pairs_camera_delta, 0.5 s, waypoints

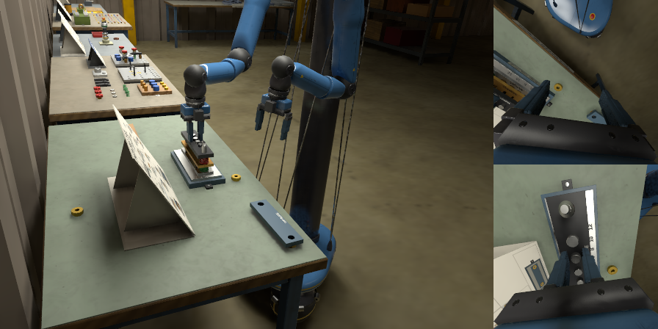R -185 -98 1456, -5 89 45, 91 -14 39, 26. L 84 -115 1405, -15 89 42, 81 36 -47, 94. Base. Camera 691, 5 -89 -44

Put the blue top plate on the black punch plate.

R: position x=+17 y=-48 z=+1 rotation rx=-0.8 ry=-0.2 rz=+0.3 | L: position x=-1 y=+96 z=-102 rotation rx=+2.4 ry=-19.1 rz=-11.0 grip=-12 | base forward=+0 left=+0 turn_left=+0.0
